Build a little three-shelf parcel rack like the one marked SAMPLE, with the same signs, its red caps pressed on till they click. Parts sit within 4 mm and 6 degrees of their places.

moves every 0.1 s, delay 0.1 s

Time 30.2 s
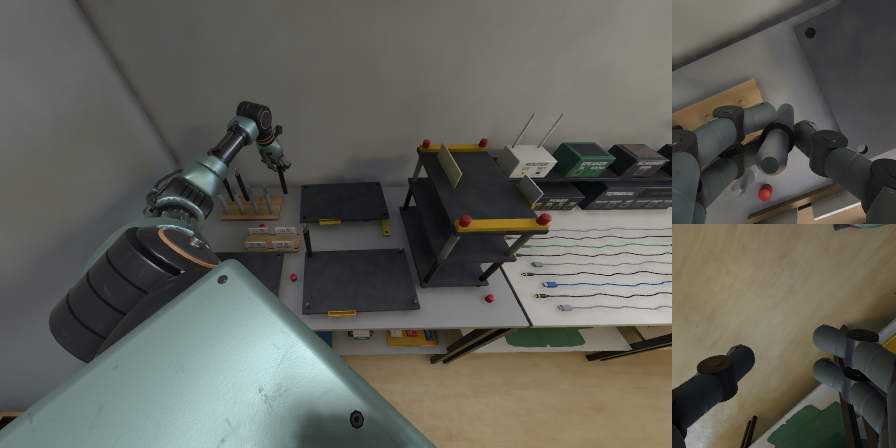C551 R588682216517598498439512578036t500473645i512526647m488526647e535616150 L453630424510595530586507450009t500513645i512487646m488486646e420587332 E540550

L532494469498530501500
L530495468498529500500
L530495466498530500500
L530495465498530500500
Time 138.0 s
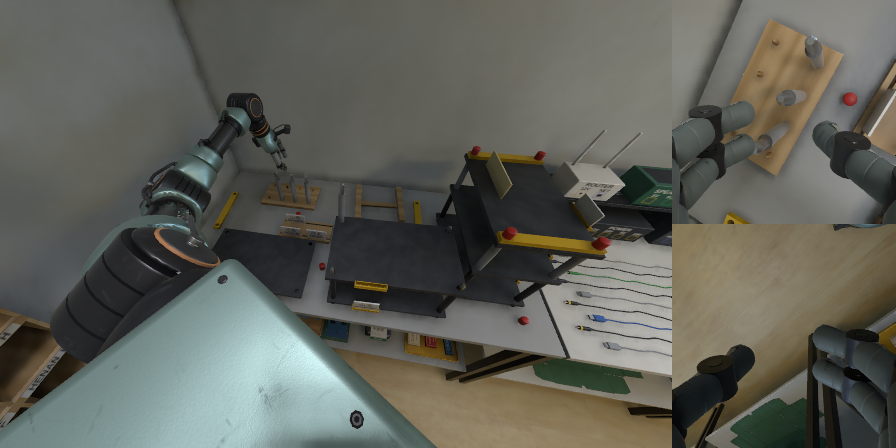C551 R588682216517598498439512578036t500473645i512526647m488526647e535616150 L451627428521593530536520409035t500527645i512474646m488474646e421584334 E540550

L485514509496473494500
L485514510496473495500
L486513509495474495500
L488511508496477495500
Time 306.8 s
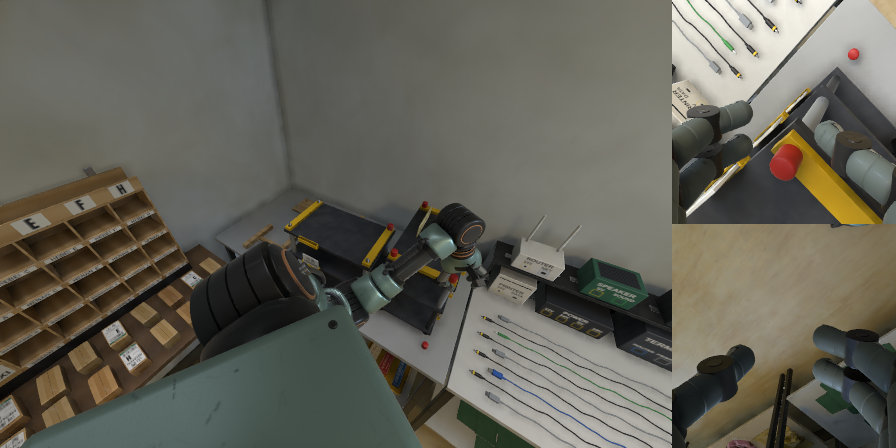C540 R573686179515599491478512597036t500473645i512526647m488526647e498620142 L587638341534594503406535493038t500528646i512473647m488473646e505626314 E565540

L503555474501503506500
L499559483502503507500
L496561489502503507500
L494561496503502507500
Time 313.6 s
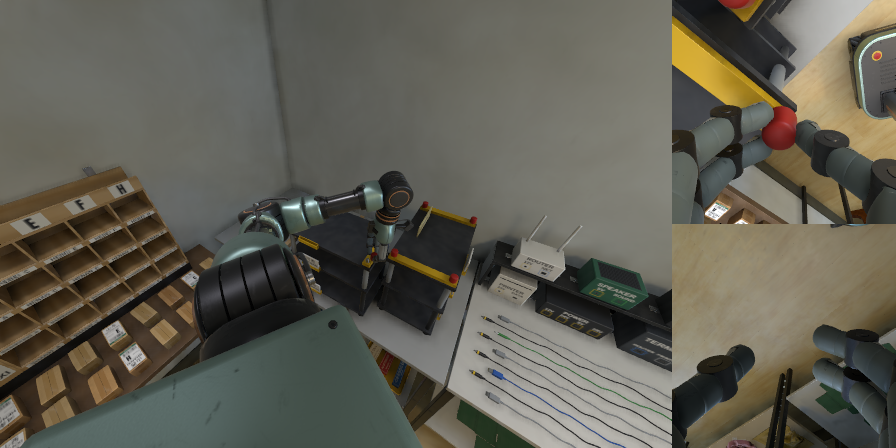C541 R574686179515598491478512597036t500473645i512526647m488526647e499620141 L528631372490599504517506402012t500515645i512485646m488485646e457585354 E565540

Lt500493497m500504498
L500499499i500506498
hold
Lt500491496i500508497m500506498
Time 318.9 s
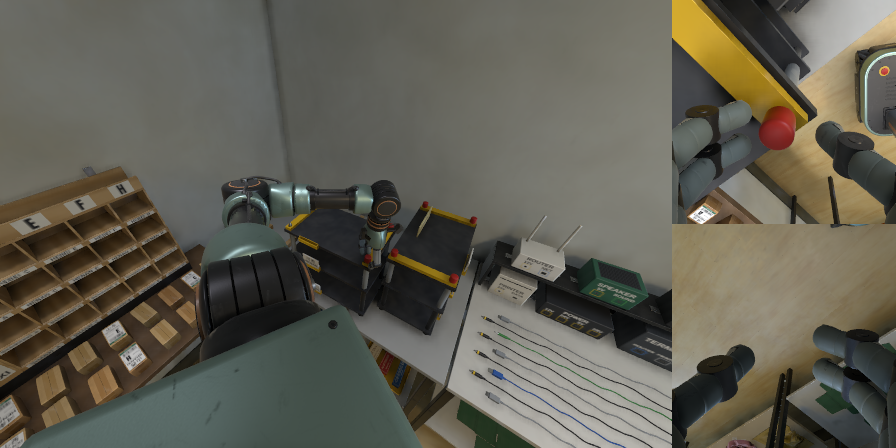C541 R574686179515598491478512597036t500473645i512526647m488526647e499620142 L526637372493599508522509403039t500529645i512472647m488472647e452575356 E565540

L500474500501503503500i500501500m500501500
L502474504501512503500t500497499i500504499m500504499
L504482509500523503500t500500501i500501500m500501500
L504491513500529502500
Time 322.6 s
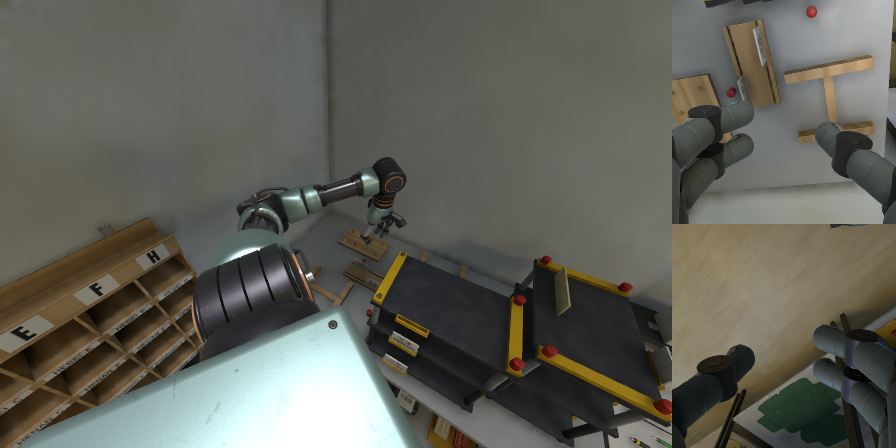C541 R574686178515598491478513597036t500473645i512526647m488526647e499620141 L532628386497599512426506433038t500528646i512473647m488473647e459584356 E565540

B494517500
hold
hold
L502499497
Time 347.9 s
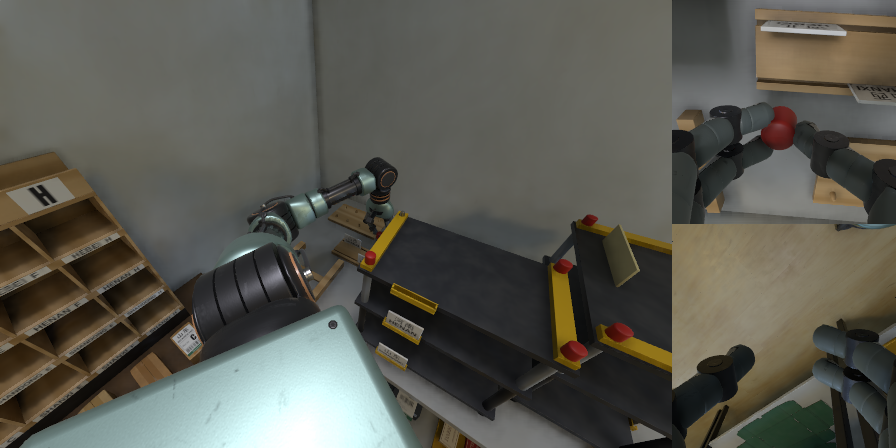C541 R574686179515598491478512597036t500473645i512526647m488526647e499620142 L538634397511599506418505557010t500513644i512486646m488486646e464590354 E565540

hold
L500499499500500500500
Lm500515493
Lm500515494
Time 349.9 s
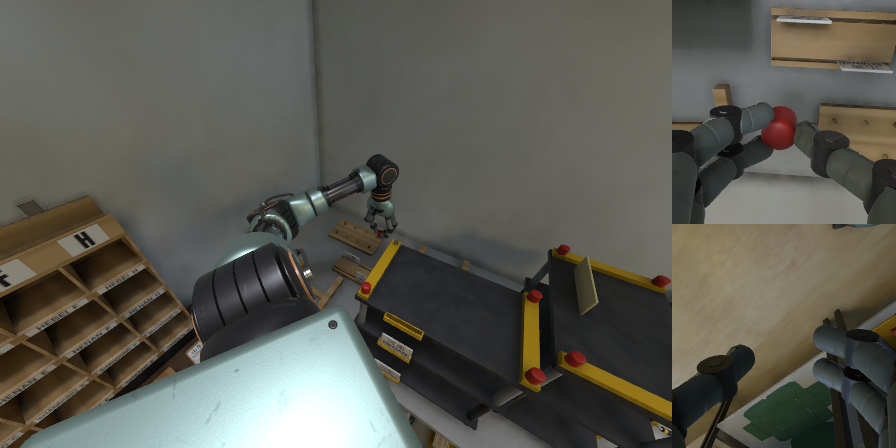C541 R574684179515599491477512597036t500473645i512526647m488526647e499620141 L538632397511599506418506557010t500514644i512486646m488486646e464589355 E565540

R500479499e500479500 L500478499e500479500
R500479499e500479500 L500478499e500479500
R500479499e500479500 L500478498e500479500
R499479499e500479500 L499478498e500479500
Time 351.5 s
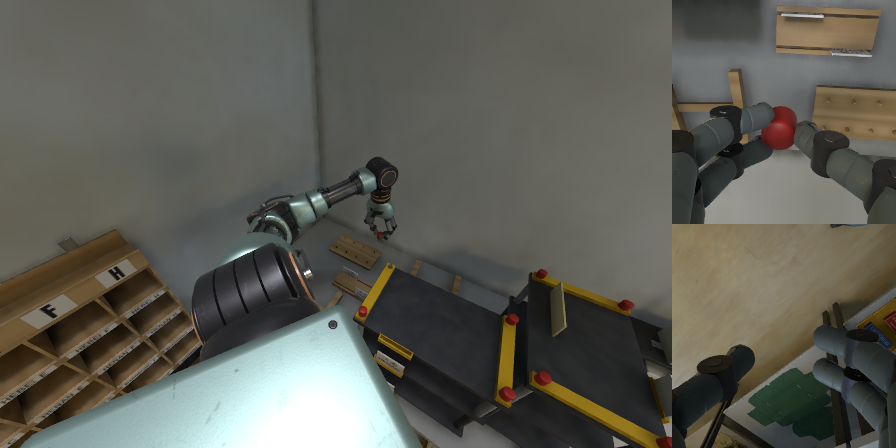C541 R574686179515598491478512597036t500473645i512526647m488526647e498620142 L538634397511599506418506557010t500514644i512486646m488486646e464589354 E565540

L505489477500505500500
R500499498 L507485463500508500500
L508485453500510500500
L507491447500511500500
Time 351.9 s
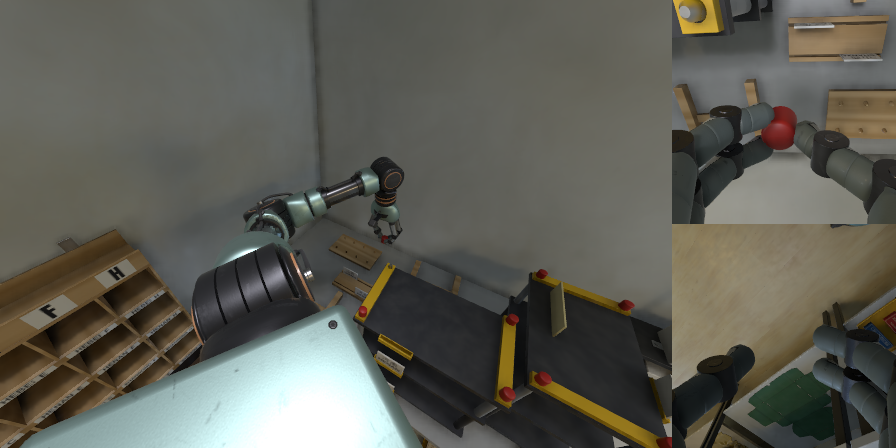C541 R574686179515598491477512597036t500473645i512526647m488526647e499620141 L541629384511599505425505566010t500514644i512486646m488486646e461587355 E565540

L505499449499510500500
L502505461499507500500
L500507476499505500500
L500506488
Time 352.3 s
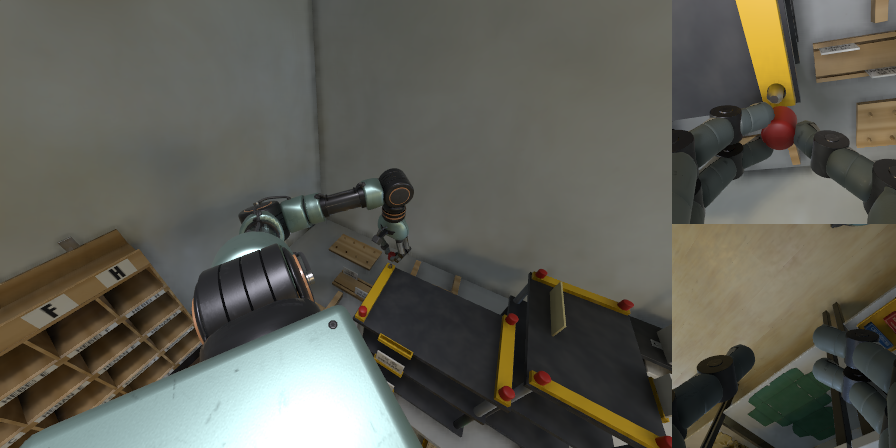C540 R574686179515598491478512597036t500473645i512526647m488526647e499620142 L542631368512599504432505573010t500514644i512486646m488486646e459589354 E565540

hold
L500499499
Lt500485493i500512495
L499499499499500500500
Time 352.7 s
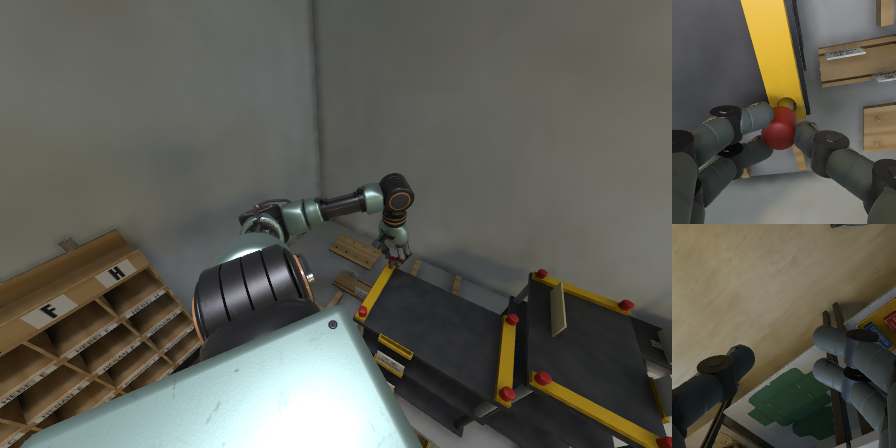C541 R574686179515598491478512597036t500473645i512526647m488526647e499620141 L543631367512599503433506574010t500514644i512486646m488486646e459590353 E565540

L499502500497500500500
L499505501494500500500
L499507500
L499508500t500480490i500516493m500517492
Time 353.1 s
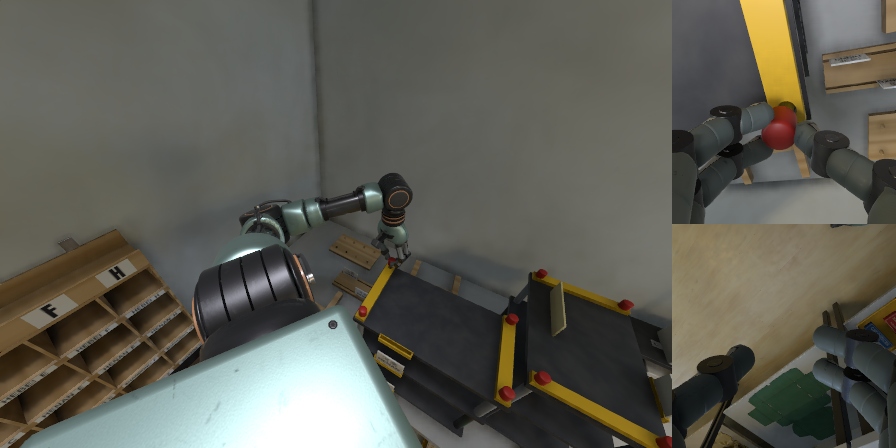C541 R574686179515598491478512597036t500473645i512526647m488526647e499620141 L542633368512599497433510574010t500514644i512486646m488486646e459590353 E565540

L499507499t500469481i500525488m500527486
L500506498t500466477i500528485m500529483
Lt500466477i500529485m500530483
Lt500466477
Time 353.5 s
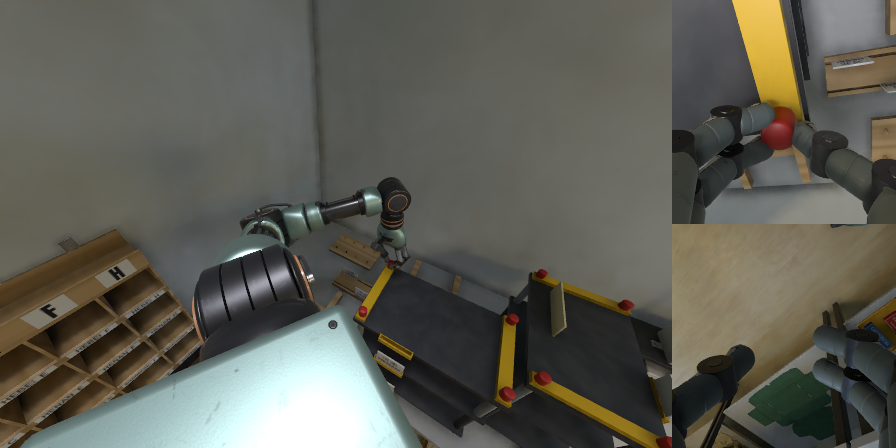C541 R574686179515598491478512597036t500473645i512526647m488526647e499620141 L542636368512599497433510574009t500512643i512486645m488487645e460593352 E565540

L499499499
hold
hold
L500505498
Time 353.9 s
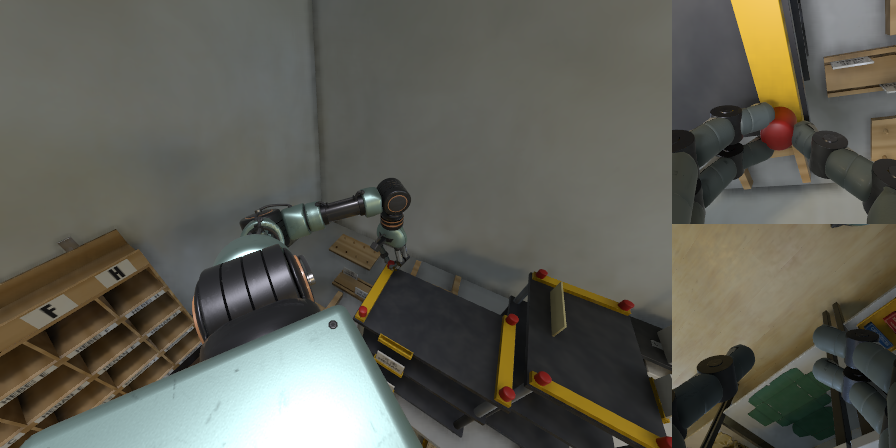C541 R574686179515598491478512597036t500473645i512526647m488526647e499620141 L542636368512599497433510574009t500512643i512486645m488487645e459592352 E565540

L500511498
L499516498
L499520499m500530485
L499520501
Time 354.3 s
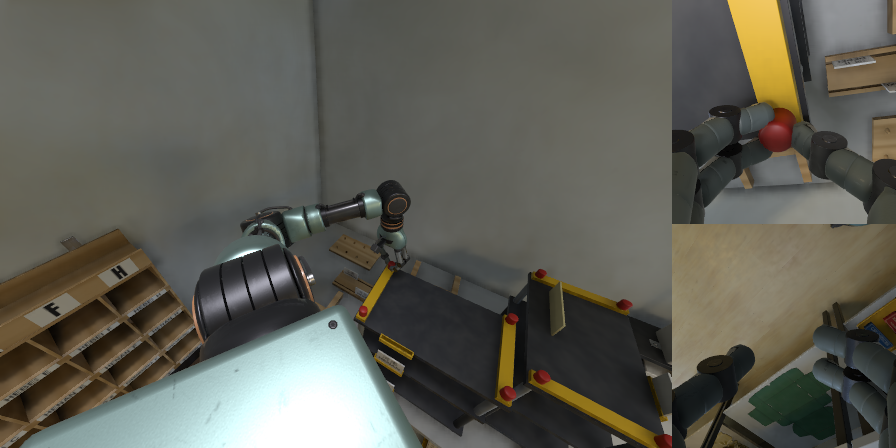C540 R574686180515599491478512597036t500473645i512526647m488526647e500620143 L543638369513599498433510574008t500511642i512486645m488486645e460594353 E565540

L500518502
L500511503
L500504502
L500497502
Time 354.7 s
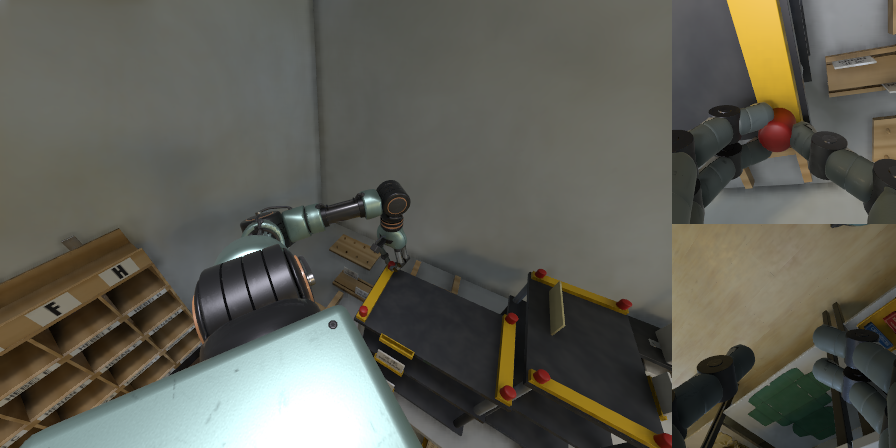C540 R574686179515598491478512597036t500473645i512526647m488526647e499620142 L543637368512599497433510574008t500511642i512486645m488486645e460593352 E565540

L500492500
L500492498
L499493497
hold
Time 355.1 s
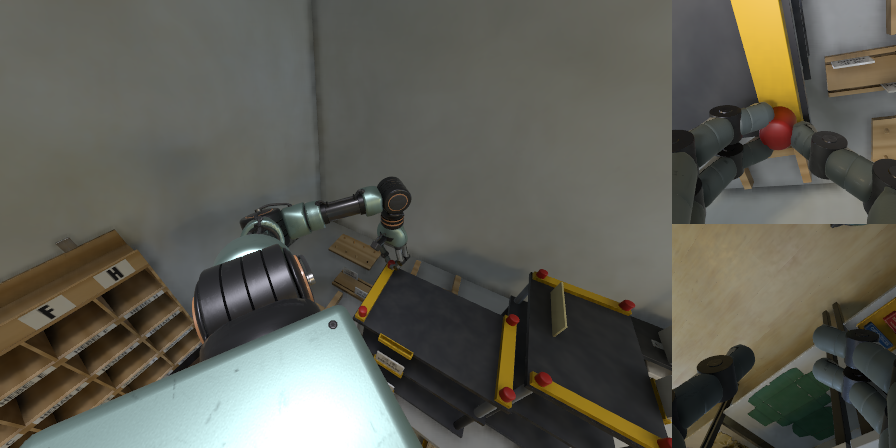C541 R574685179515598491477512597036t500473645i512526647m488526647e498620141 L542636367512599497433510574008t500512643i512486646m488486646e459592351 E565540

hold
hold
hold
L499500499
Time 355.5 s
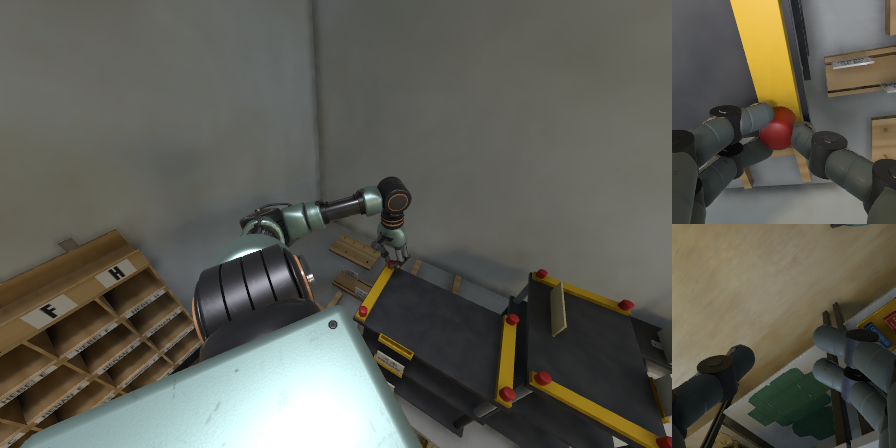C541 R574685179515598491477512597036t500473645i512526647m488526647e499620141 L542636367512599497433510574008t500512643i512486646m488486646e459592352 E565540

L499503499t500474485i500523489m500523489
L499502498t500490496i500508497m500508497
Lt500501500i500499500m500499500
Lt500502500i500498500m500498500
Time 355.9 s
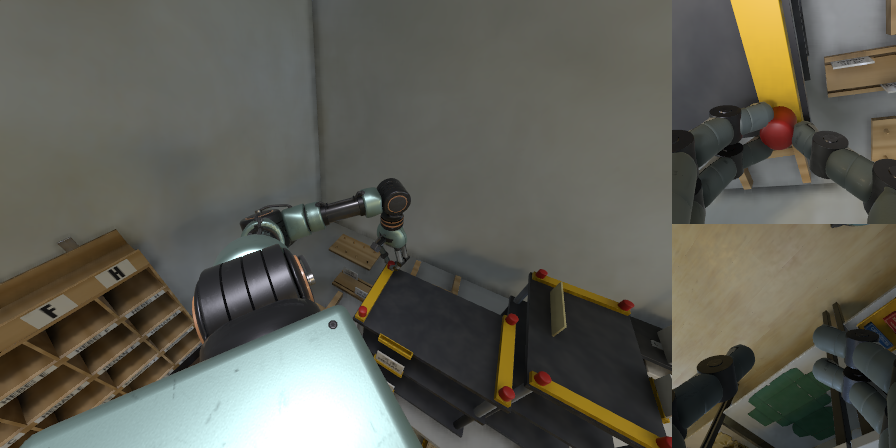C541 R574686179515598491478512597036t500473645i512526647m488526647e499620142 L542637368512599497433510574011t500513644i512485646m488485646e459593352 E565540

Lt500502500i500497500m500497500
Lt500503500i500496500m500496500
Lt500512501i500490500m500488500
Lt500513501i500490500
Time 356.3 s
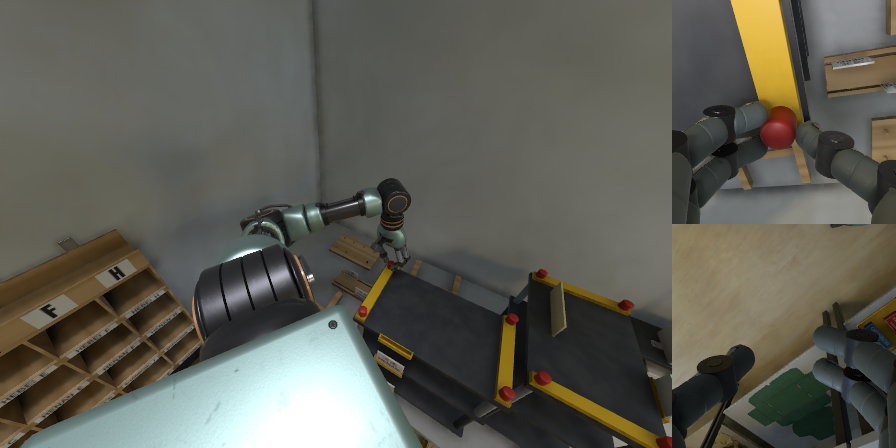C541 R574686179515598491478512597036t500473645i512526647m488526647e499620141 L542637368512599497433510574021t500518644i512480646m488480646e459593351 E565540

Lt500509501i500493500m500493500
Lt500504501
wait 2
L499497499
L499486499
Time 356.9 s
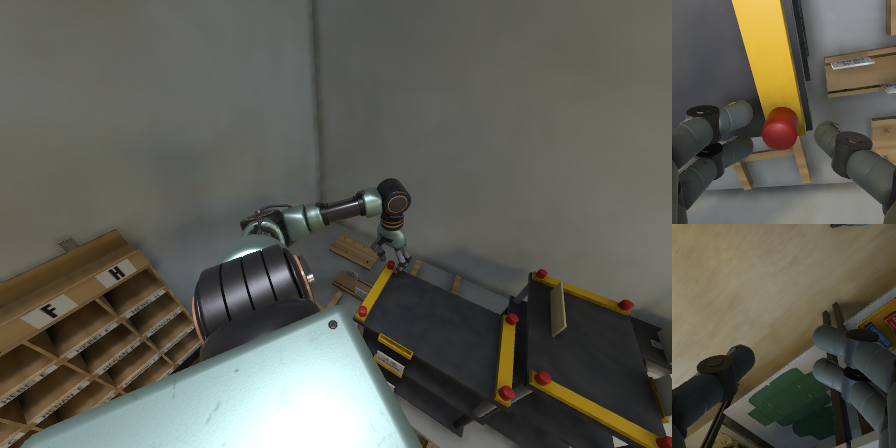C541 R574686179515598491478512597036t500473645i512526647m488526647e499620141 L542637368512599497433510574038t500528645i512473646m488473646e459592352 E565540

L500475502500498500500t500496500i500503500m500504500
L500475514499490500500t500495500i500504500
L499482528497481499500t500495500i500504500m500505500
L496499536495474499500t500496500i500504500m500504500
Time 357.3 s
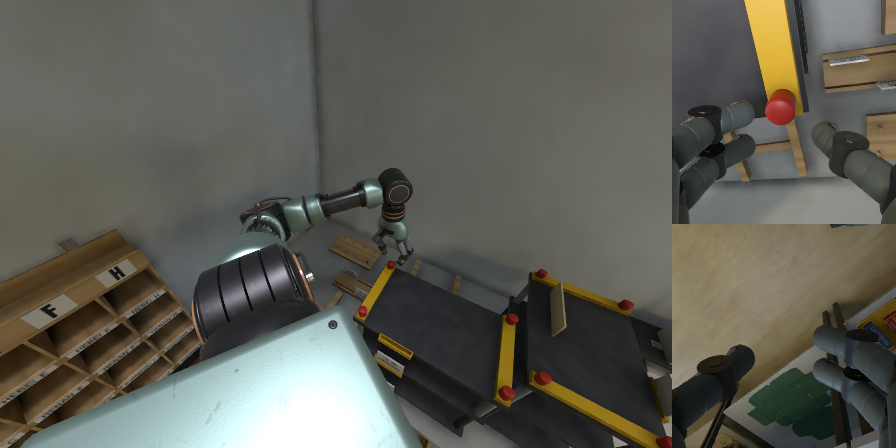C540 R574686179515598491478512597036t500473645i512526647m488526647e499620142 L542629372512599497426511567031t500524645i512475646m488476646e460587355 E565540

L494515537494471499500t500499500i500500501m500500501
L491529533494470500500t500492498i500506499m500506499
L489536527494471501500t500499500i500503500m500502500
L486543521493470501500t500493498i500506498m500506498
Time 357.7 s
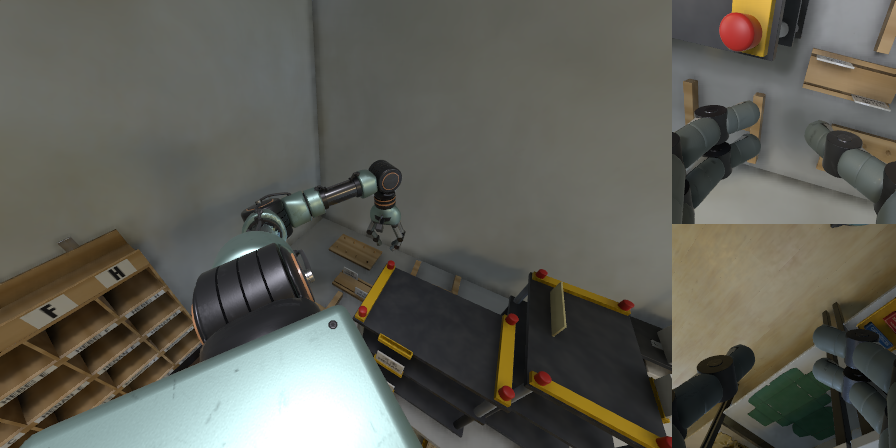C541 R574686179515598491478512597036t500473645i512526647m488526647e499620141 L540636386515599493406516531022t500519645i512479646m488480646e461590353 E565540

L485546517493470501500t500503501i500500501m500499500
L484547513493471501500i500499501
L484548511494470502500m500498501
L484549508494470502500
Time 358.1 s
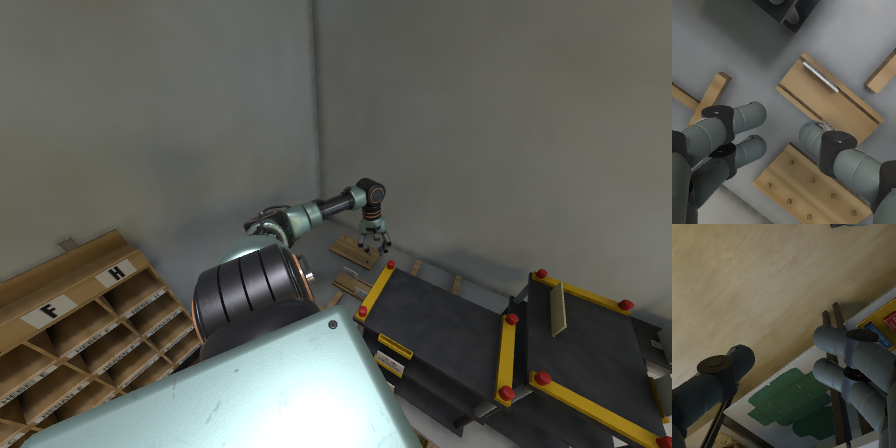C541 R574686179515598491477512597036t500473645i512526647m488526647e499620141 L534656394517598489402515486022t500520645i512480647m488481646e462596350 E565540

L486550504495471501500
L488552499496470502500
L492552495496470502500
L496552490497471502500
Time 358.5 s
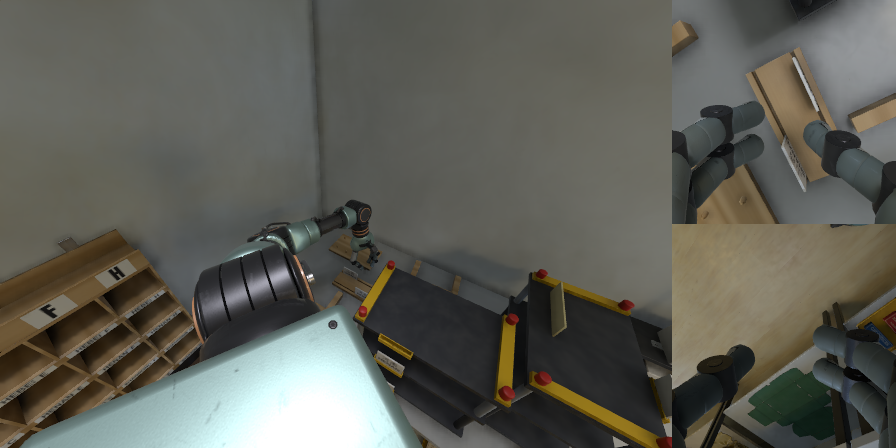C541 R574686179515598491477512597036t500473645i512526647m488526647e499620141 L528678395519598489417510445024t500521645i512480647m488480647e464605344 E565540

L499551486498472502500
L501539486499478501500
L501527489499485501500
L500513494500492501500
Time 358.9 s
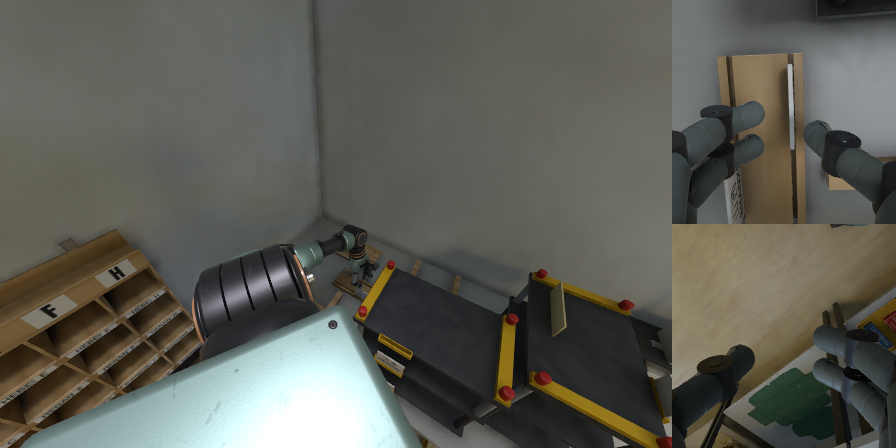C541 R574686179515598491477512597036t500473645i512526647m488526647e499620141 L528697391520598492442506419024t500521645i512480647m488480647e468613338 E565540

L500503497
hold
hold
L500506499
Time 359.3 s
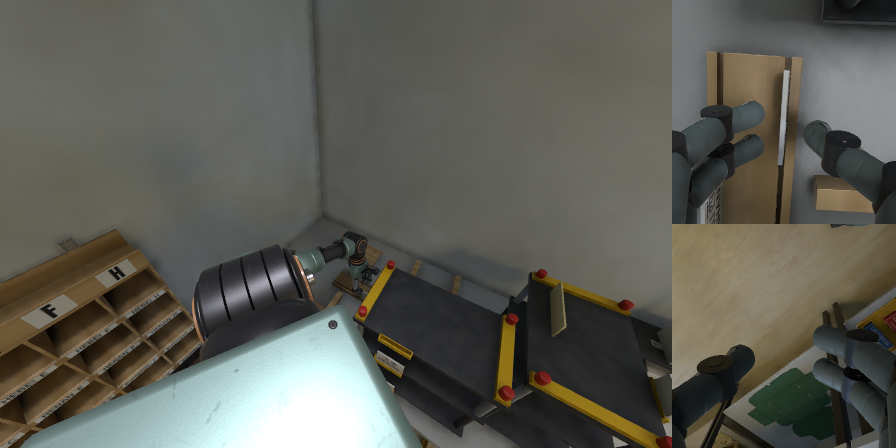C541 R574686179515598491478512597036t500473645i512526647m488526647e499620141 L528700390520598493445505416024t500521645i512480647m488480647e468614337 E565540

L501513500500500499500
L502518500
L502520500
L500518499
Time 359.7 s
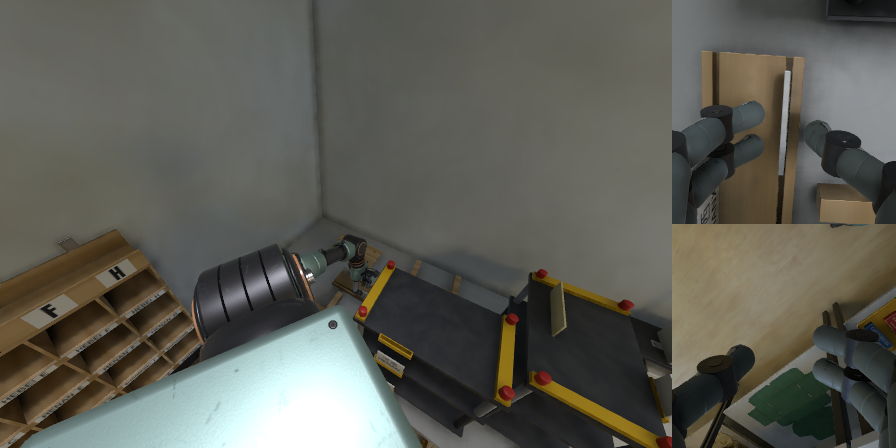C541 R574686179515598491478512597036t500473645i512526647m488526647e499620141 L529706390521598493445506416024t500521645i512480647m488480647e474616336 E565540

L499513499
L499507499
hold
hold
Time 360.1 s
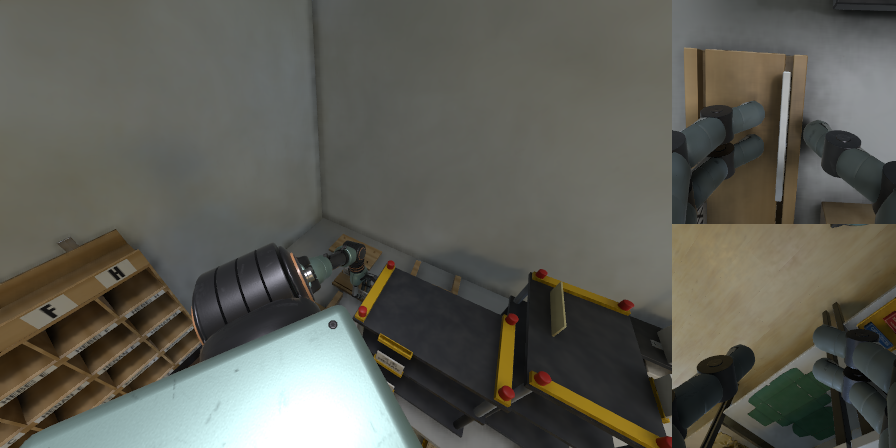C541 R574686179515598491478512597036t500473645i512526647m488526647e499620141 L529711390521598493445506416024t500521645i512480647m488480647e477617335 E565540

Lt500496500i500505500m500504500
Lt500495500i500506500m500505500
Lt500495500m500505500
Lt500495500i500506500m500505500
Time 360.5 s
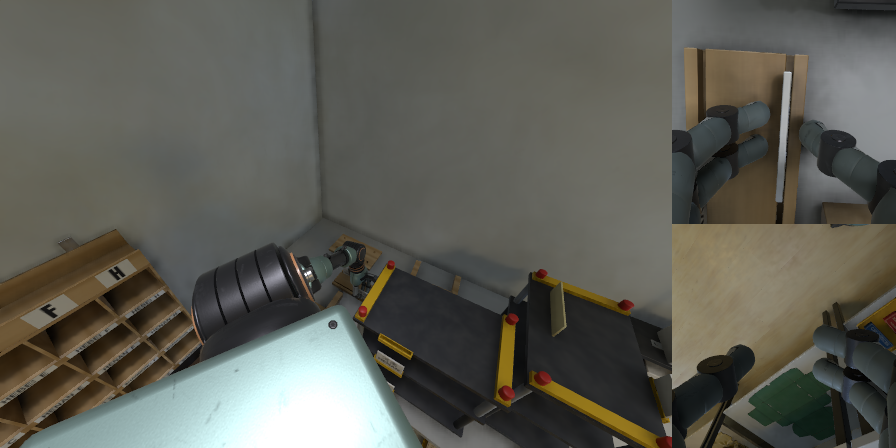C541 R574686179515598491478512597036t500473645i512526647m488526647e499620141 L529711390521598493445506416015t500517645i512485647m488484647e477617335 E565540

Lt500495500i500506500m500505500
Lt500495500i500506500m500505500
Lt500495500i500506500m500505500
L500499499t500495500i500506500m500505500
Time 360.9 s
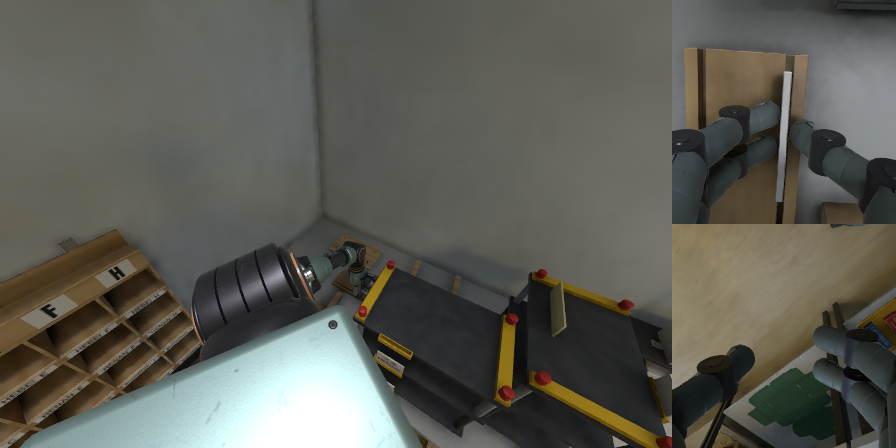C541 R574686179515598491478512597036t500473645i512526647m488526647e499620141 L528711390521598493445506416004t500511645i512491647m488489647e477617335 E565540

Lt500495500m500505500
Lt500499500i500502499m500503500
Lt500494497i500507497m500504498
Lt500488493i500511494m500509495
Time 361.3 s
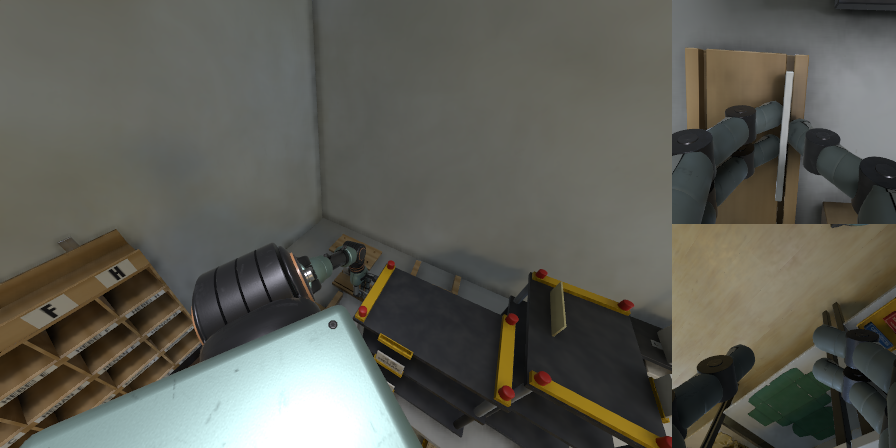C541 R574686179515598491478512597036t500473645i512526647m488526647e499620142 L529711390521598493445506416001t500510646i512493648m488492647e477617336 E565540

Lt500483491i500514493m500512494
Lt500484492
hold
hold
